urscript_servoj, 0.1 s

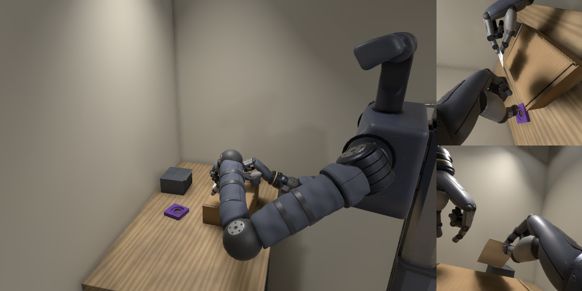R joints 4 23 -39 108 75 29 -46, 537 -56 1012, 87 42 -26, 33 -11 94, 0, tips 15 41 124, 17 52 125, 7 45 64, -10 43 57, -22 41 52. L joints 55 42 -61 112 53 -58 -24, 554 87 1001, 49 10 -87, -21 98 -1, 12, tips 15 -28 124, 16 -66 125, 6 -43 75, -10 -40 67, -21 -39 59. Torso joints 760. Base. Camera 31 1006 1618, 45 -81 -39, -87 -48 0
servoj([0.0650, 0.4092, -0.6850, 1.8776, 1.3165, 0.5139, -0.8069]) # right
rq_move(255) # right
set_thumb([0.015, 0.041, 0.124]) # right
set_index([0.017, 0.052, 0.125]) # right
set_middle([0.007, 0.045, 0.064]) # right
set_ring([-0.010, 0.043, 0.057]) # right
set_little([-0.022, 0.041, 0.052]) # right
servoj([0.9530, 0.7245, -1.0688, 1.9532, 0.9210, -1.0099, -0.4224]) # left
rq_move(223) # left
set_thumb([0.015, -0.028, 0.124]) # left
set_index([0.016, -0.066, 0.125]) # left
set_middle([0.006, -0.043, 0.075]) # left
set_ring([-0.010, -0.040, 0.067]) # left
set_little([-0.021, -0.039, 0.059]) # left
set_torso([0.760])
set_base([0.000, 0.000, 0.0000])

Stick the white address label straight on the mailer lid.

servoj([-0.0112, 0.3634, -0.6824, 1.9339, 1.3057, 0.5069, -0.9906]) # right
set_thumb([0.016, 0.046, 0.122]) # right
set_index([0.017, 0.045, 0.123]) # right
set_ring([-0.011, 0.043, 0.057]) # right
set_little([-0.021, 0.041, 0.052]) # right
servoj([0.9512, 0.7217, -1.0707, 1.9494, 0.9178, -1.0079, -0.4232]) # left
set_index([0.015, -0.066, 0.125]) # left
set_ring([-0.010, -0.040, 0.066]) # left
set_torso([0.761])
set_base([0.000, 0.000, 0.0003])
